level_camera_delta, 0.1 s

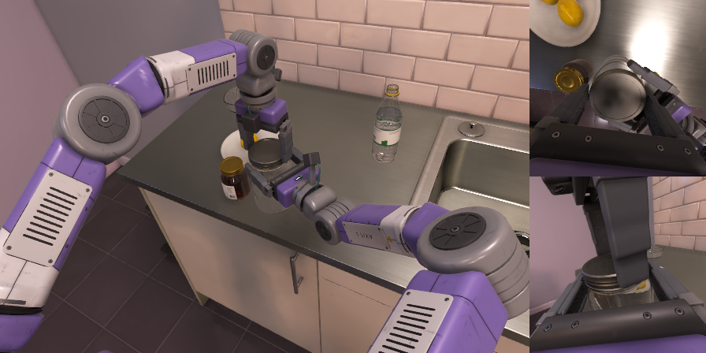R -58 544 613, -57 -3 82, 82 0 57, 92. L -58 512 613, 1 100 0, 84 0 -55, 89. Camera 1594, -9 69 71, 99 12 0

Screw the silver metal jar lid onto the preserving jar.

R501500499499496499502 L501499499499505500505
